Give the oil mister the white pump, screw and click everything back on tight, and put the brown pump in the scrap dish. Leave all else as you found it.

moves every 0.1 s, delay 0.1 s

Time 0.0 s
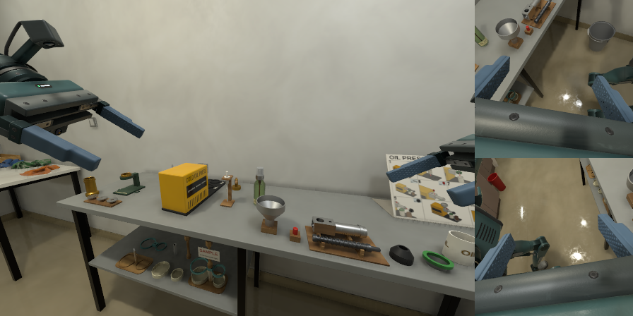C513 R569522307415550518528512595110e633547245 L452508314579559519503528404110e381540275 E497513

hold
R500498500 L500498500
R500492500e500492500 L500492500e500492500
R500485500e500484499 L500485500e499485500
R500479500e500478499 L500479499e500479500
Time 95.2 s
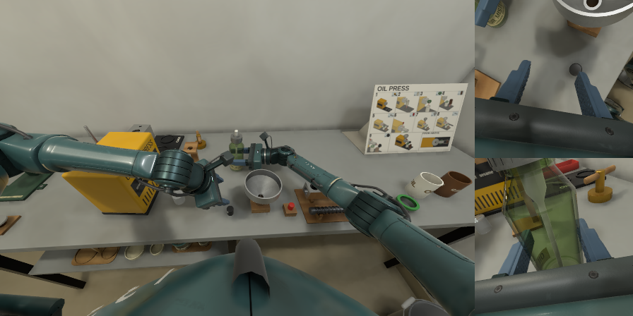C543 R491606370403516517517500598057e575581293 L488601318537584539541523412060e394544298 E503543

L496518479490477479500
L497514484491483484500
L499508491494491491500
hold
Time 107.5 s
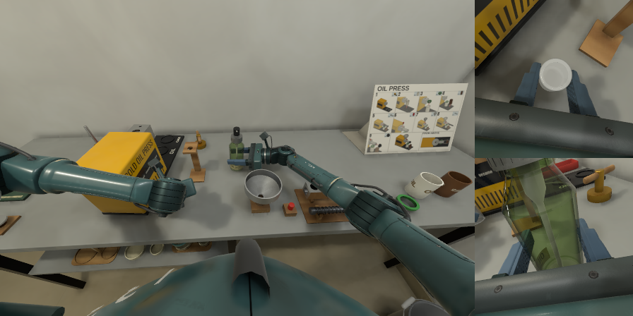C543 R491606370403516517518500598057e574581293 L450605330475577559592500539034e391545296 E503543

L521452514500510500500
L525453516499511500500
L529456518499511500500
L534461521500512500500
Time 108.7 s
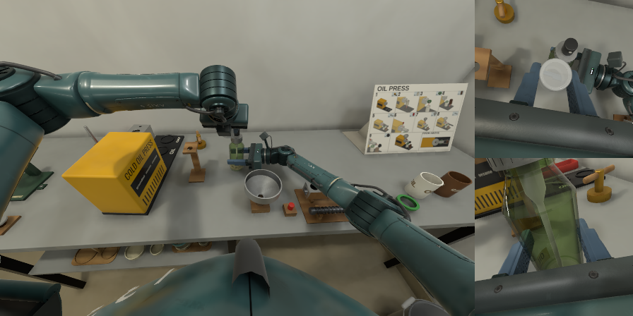C543 R491606370403516517518500598057e574581293 L495564356504577564600501493034e419524310 E503543

L508498506
hold
hold
L500501501
L500501501
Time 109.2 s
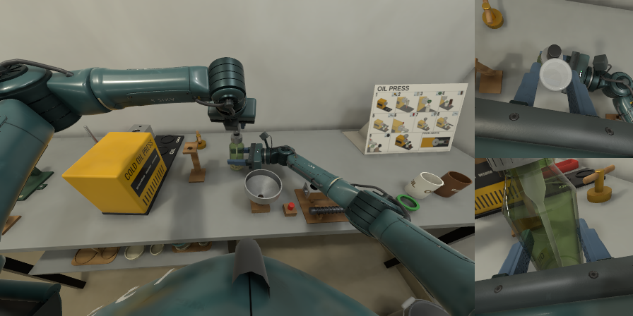C543 R491606370403516517518500598057e575581293 L498563358506577564600500491034e421524311 E503543

L500501507
L501502517
L502504524
L502506526
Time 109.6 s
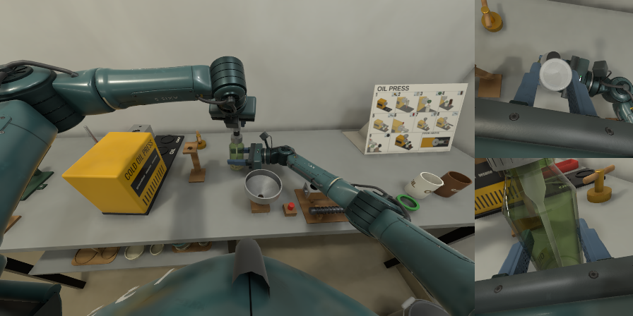C543 R491606370403516517518500598057e574581293 L498564363506577564600500491034e422525311 E503543

L502508522
L501512515
L500515508
L500515503
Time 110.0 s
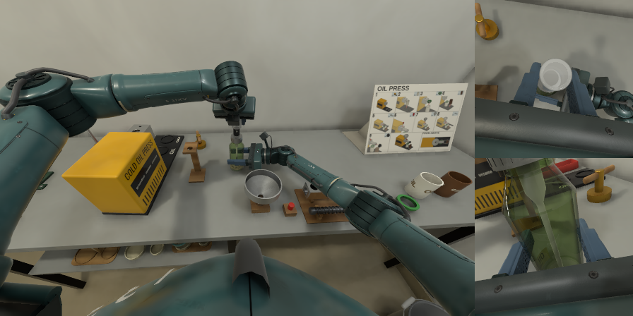C543 R491606370403516517518500598057e575581293 L499569370506577564600500491034e424528312 E503543

L500515501
L500516501
L500515501
L500513500
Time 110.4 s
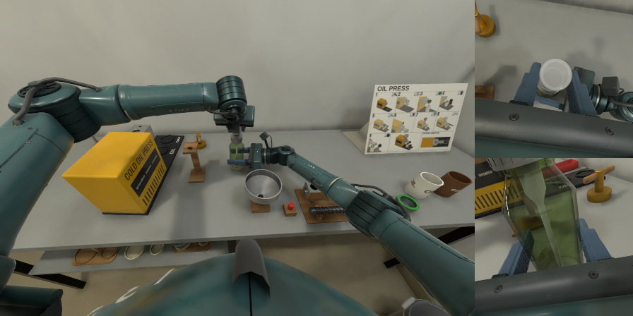C543 R491606370403516517518500598057e574581293 L499575370506577564600500491034e424532313 E503543

L500511500
L500511501e500501500
L500514500
L500518500
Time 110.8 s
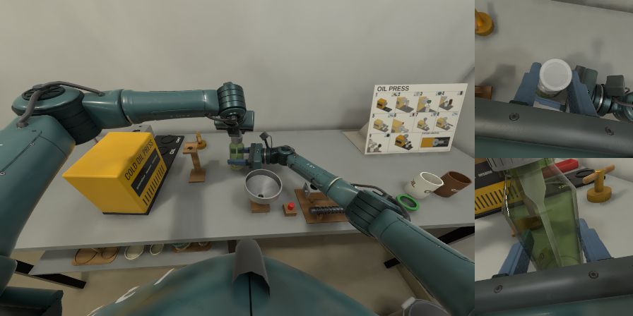C542 R491606371403516518518500598057e574581294 L499577370506576565600500491034e424532313 E503543

L500519501
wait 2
L500514501
L500509501
L500504501
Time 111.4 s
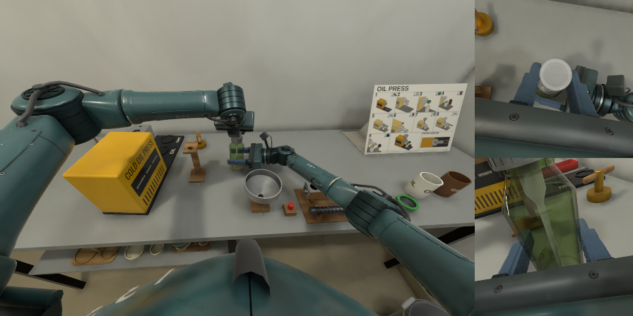C543 R491606371403516518518500598057e574581294 L499577370506576565600500491034e424532313 E503543

L500499501
L500498501
hold
hold
R501510497500500499527 L500498500500500500529
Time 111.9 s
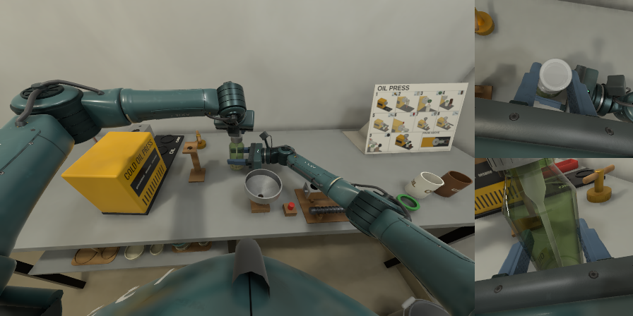C543 R491606370403516518518500598057e575581293 L498577370506576564600500491034e424532313 E503543

hold
hold
R499499500
hold
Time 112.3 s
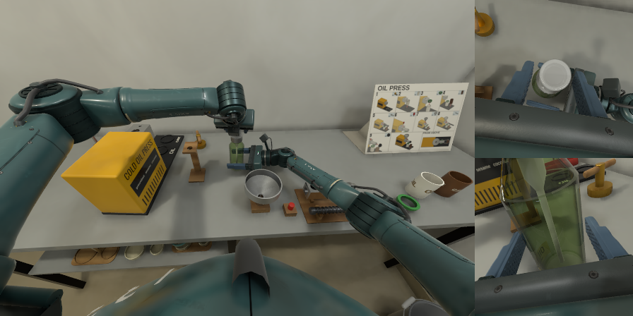C543 R491608369403517518518500598084e575582293 L499576370506576564600500491061e424531312 E503543

hold
R501497500 L500496498
R502492499 L500487494
R510490498 L499478490
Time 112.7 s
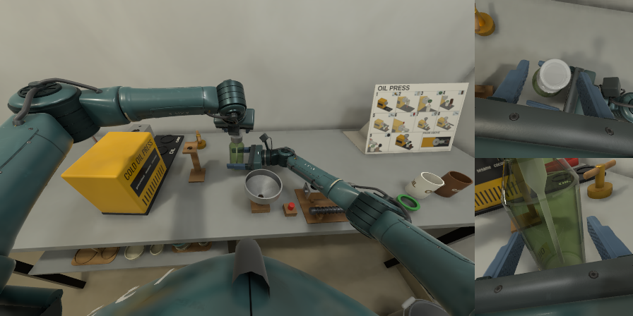C543 R492607369403517518518500598084e576581292 L499573369506576564600500491063e424530312 E503543

R520492496 L499473487
R528494495 L499469483
R532493494 L498466479
R535487494 L498465476
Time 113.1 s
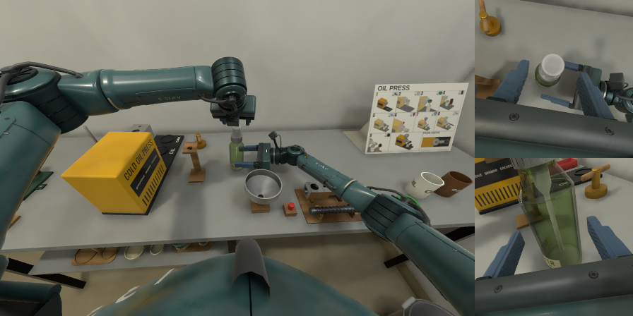C543 R503603367403517518518500598084e585580289 L498560361506576564600500491063e422523311 E503543

R536480494 L498465475e495477493
R532478495 L498469477e498480494
R525481495500499500500 L498476482e498486495
R516487497 L499487490
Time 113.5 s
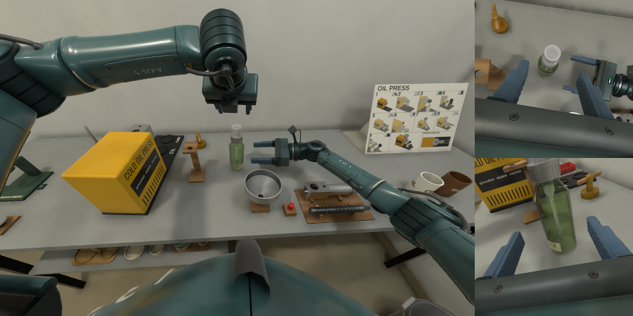C543 R516595365403517517518500598084e597577285 L497547352506576564600500491063e420516308 E503543

L500495497
R501499500
L500500500
hold
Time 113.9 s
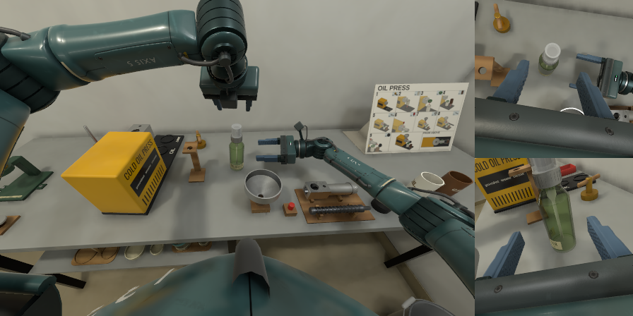C543 R518593365403517517517500598084e598576285 L497546351506576564600500491063e420515308 E503543

L500500500
hold
hold
hold
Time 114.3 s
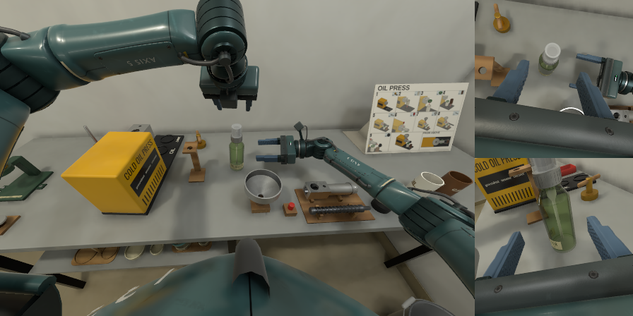C543 R518593365403517517517500598084e598576285 L497545351506576564600500491063e420514308 E503543

hold
hold
hold
hold
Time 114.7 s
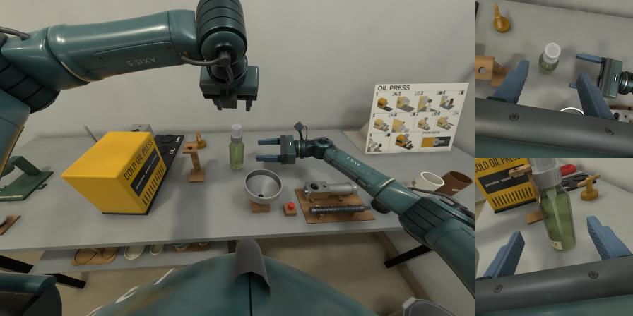C543 R518593365403517517517500598084e598576285 L497546351506576564600500491063e420514308 E503543

done
